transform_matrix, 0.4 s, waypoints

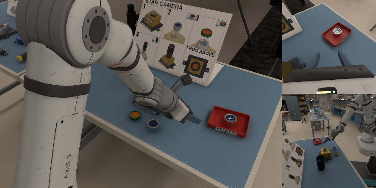R 580 204 925, 70 -9 -71, -13 -99 -1, 62. Camera 155 -208 1499, 38 67 -64, 85 -52 -4
matrix: 0.700 -0.126 0.703 0.580 -0.093 -0.992 -0.085 0.204 0.708 -0.006 -0.706 0.925; gripper: 0.062

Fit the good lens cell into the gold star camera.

matrix: 0.722 0.036 0.691 0.466 0.024 -0.999 0.027 0.262 0.692 -0.003 -0.722 0.917
